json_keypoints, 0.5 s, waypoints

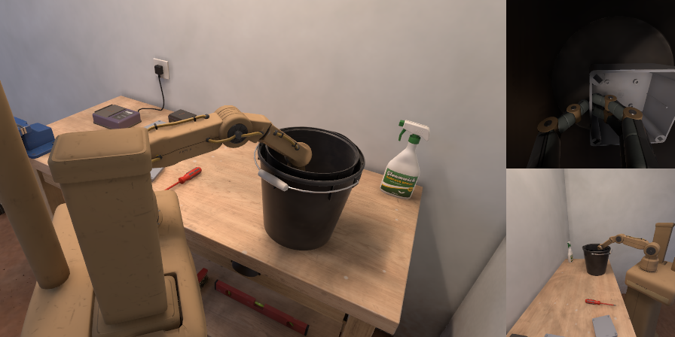R 117 -416 41, 1 -4 -100, 15 -99 4, 2, tips 0 -9 120, 10 8 121, -10 7 121. Camera -542 -59 703, 79 -28 -55, -29 -95 6
{"arm": {"points": [116.2, -410.5, 160.9, 115.6, -404.7, 40.5, 119.0, -426.4, 41.5], "thumb": [0.0, -8.8, 120.3], "index": [9.7, 8.0, 120.6], "middle": [-9.7, 7.2, 120.8]}}

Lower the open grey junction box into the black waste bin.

{"arm": {"points": [116.2, -410.5, 220.9, 114.8, -399.2, 100.3, 119.9, -431.9, 101.7], "thumb": [0.0, -15.0, 122.3], "index": [9.7, 13.4, 122.6], "middle": [-9.7, 13.6, 122.8]}}
